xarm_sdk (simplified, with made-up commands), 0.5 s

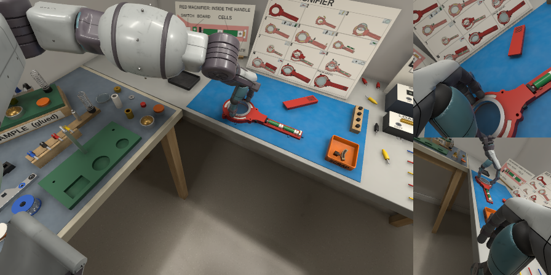R 538 -379 69, 1 20 -98, 39 90 18, 38, tips 21 29 153, 30 87 155, 6 87 154. L 695 155 36, 0 0 -100, -99 14 0, 73, tips 21 -11 153, 30 -105 154, 6 -104 154. Base. Camera 204 33 500, 53 27 -80, 46 -89 0
right.set_servo_cartesian([538.3, -378.5, 69.2, 169.4, -3.9, 157.2])
right.set_gripper_position(270)
right.move_thumb(21.3, 28.8, 153.3)
right.move_index(29.6, 87.1, 154.8)
right.move_middle(5.7, 87.1, 154.5)
left.set_servo_cartesian([695.5, 155.3, 35.6, -179.9, -0.3, -97.9])
left.set_gripper_position(523)
left.move_thumb(20.7, -10.6, 153.0)
left.move_index(30.1, -104.6, 154.0)
left.move_middle(5.5, -103.9, 153.8)
base.move(0.0, 0.0, 0.0)

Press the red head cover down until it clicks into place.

right.set_servo_cartesian([540.3, -378.2, 68.5, 169.5, -4.0, 157.2])
right.move_thumb(21.7, 29.4, 153.6)
right.move_index(29.6, 87.6, 154.8)
right.move_middle(5.7, 87.3, 154.5)
left.set_servo_cartesian([695.1, 156.2, 23.6, -179.8, -0.2, -98.0])
left.set_gripper_position(505)
left.move_thumb(21.8, -13.0, 153.4)
left.move_index(30.1, -102.6, 155.0)
left.move_middle(5.7, -104.1, 154.6)
